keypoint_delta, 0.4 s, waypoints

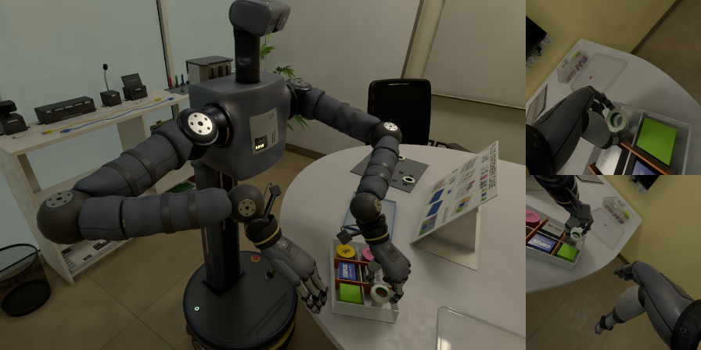R 75 530 417, 0 100 0, 90 0 -43, 96, tips 15 -12 123, 21 106 124, 4 106 125, -13 107 122, -28 104 102. L 315 638 494, 0 100 0, -63 0 78, 28, tips 15 -17 124, 15 -75 125, 6 -45 63, -10 -42 56, -22 -41 51. Base. Camera 705, 1 52 85, 100 -2 0

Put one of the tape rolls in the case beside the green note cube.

R500500500 L500517499508500490490501513t501489499i501510498m500500500r500500500l500500500 B500500500
